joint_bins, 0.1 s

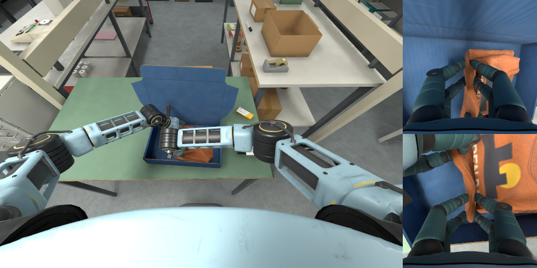R joints 57 -5 -100 74 -136 72 18, 402 116 51, 25 5 -97, -30 -95 -13, 4, tips 18 -8 131, 19 12 132, -19 9 132, -19 -10 130. L joints 49 39 -80 86 -118 46 -44, 513 108 52, 26 -36 -90, -7 -93 36, 2, tips 19 7 131, 19 -12 131, -19 -9 131, -19 9 132. Torso joints 815. Base. Head 0 60. Camera 121 2 698, 50 0 -87, 0 -100 0

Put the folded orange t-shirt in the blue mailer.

127 126 127 124 128 126 127 0 128 128 128 128 128 128 128 128 128 128 128 128 127 127 128 126 129 126 126 0 128 128 128 128 128 128 128 128 128 128 128 128 128 128 128 128 128 128
